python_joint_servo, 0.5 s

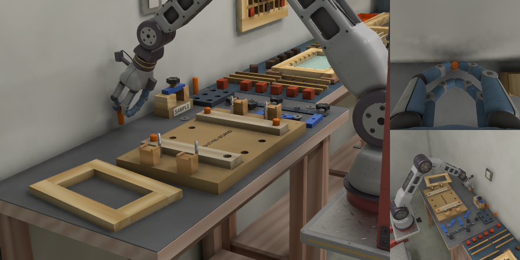R joints -4 32 97 -5 21 97, 1009 41 33, 50 1 -87, 1 -100 0, 10, tips 19 -13 146, 18 13 146, -18 5 142, -18 -5 143. Torso joints 324. Base. Camera -60 1215 531, 55 -77 -34, -82 -57 -5
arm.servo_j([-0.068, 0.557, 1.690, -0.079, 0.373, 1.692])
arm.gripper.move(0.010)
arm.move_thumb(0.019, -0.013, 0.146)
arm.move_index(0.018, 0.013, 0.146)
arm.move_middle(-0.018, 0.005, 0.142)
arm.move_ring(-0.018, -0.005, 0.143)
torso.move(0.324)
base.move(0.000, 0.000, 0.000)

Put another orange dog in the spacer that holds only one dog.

arm.servo_j([-0.087, 0.347, 1.901, 0.225, 0.494, 1.077])
arm.gripper.move(0.000)
arm.move_thumb(0.019, 0.015, 0.131)
arm.move_index(0.018, -0.025, 0.122)
arm.move_middle(-0.018, -0.021, 0.125)
arm.move_ring(-0.018, 0.022, 0.125)
